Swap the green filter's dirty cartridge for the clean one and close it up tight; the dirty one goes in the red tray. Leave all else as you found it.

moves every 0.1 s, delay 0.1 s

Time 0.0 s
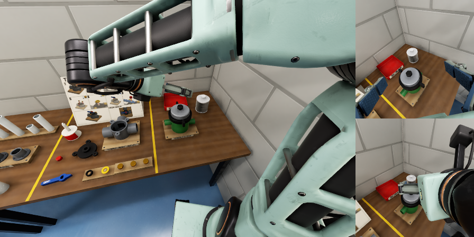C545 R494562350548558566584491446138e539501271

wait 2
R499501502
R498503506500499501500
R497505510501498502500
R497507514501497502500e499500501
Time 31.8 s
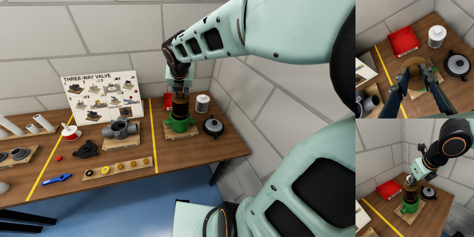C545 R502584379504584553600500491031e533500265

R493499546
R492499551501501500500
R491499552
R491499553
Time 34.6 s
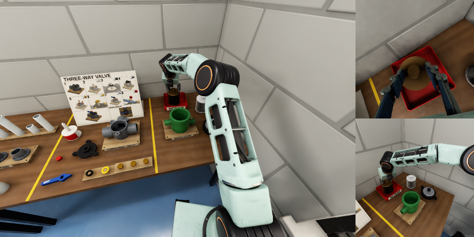C545 R491619442507585553599500488058e525541328

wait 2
R502492499500501500500
R507482498500502500500
R518476493500504500500
R529478488500505500500
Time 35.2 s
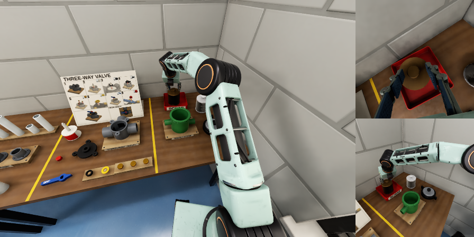C545 R493616441508585553599500486058e525540327

R538484484500506500500
R543490482500506500500
R545496481500506500500
R545499481499506500500
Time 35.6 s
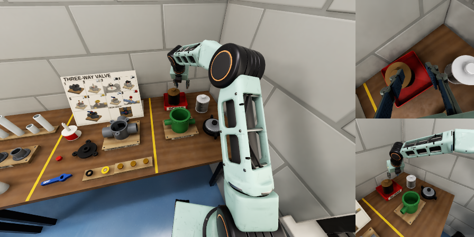C545 R508608435512584552598500478058e533529319

R545501481499507500500
R545501481499507500500
R540502483500506500500
R536503485500505500500
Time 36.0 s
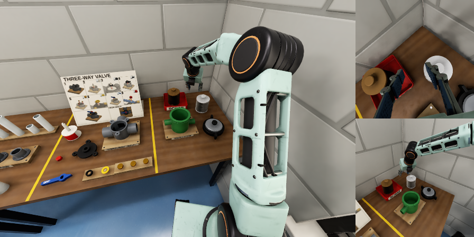C545 R528608426517584551595500469058e540521311

R527506488499504500500
R519507492499503500500
R510505496
hold
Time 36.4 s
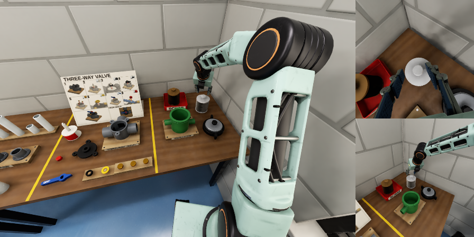C545 R540611421519585550593501463058e544518307

hold
hold
R501510503
R502519506
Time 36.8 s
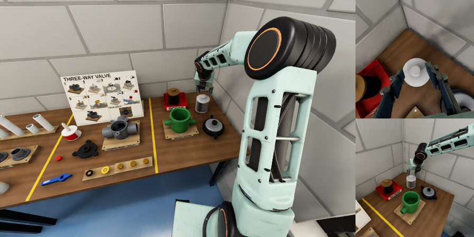C545 R541611421520585549593500463058e544518307

R501521505
R500516502
R500509500
hold
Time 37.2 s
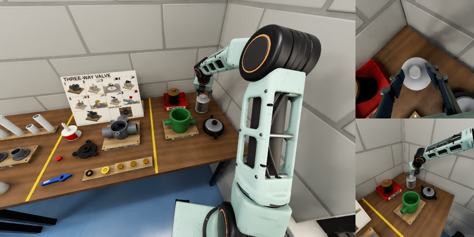C545 R541619423520585549593500463058e544521311

hold
R500500500500500500460
R500500500500500500460
R500500500500500500460
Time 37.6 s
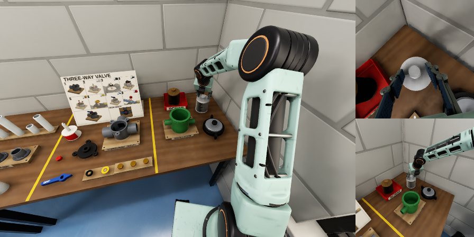C545 R542619423520585549593500463057e543521311

R500500500500500500460
R500500500500500500464
hold
hold
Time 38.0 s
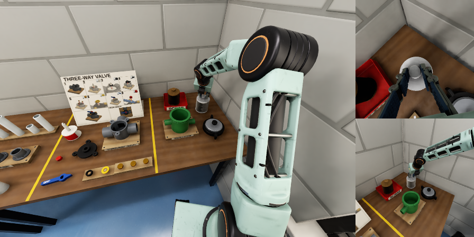C545 R542619423520585549593500463031e543521311

hold
R500495500
R500489500
R500483500
R500479500
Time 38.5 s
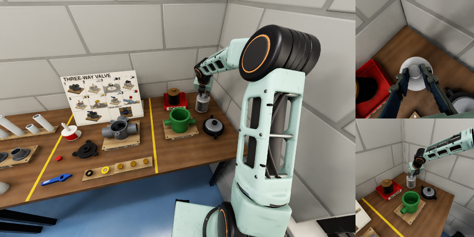C545 R541617423520585549593500463031e544521310

R500474500
R500472500
R500476500
R500482501
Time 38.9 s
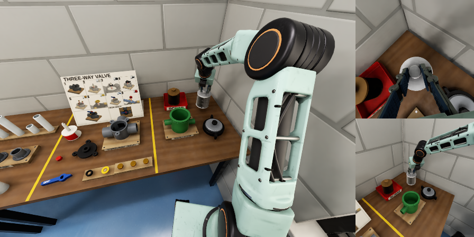C545 R542607422520585549593500463031e544518307

R500490500
R500496500
hold
hold
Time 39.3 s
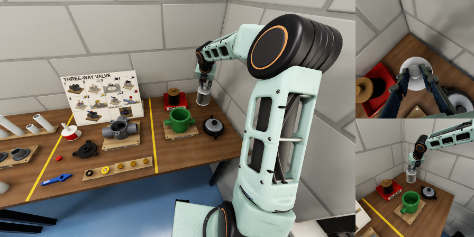C545 R542602423520585549593500463031e545517305

R499489499500499500500
R498478498500498500500
R495466493500496500500
R490462488500495500500
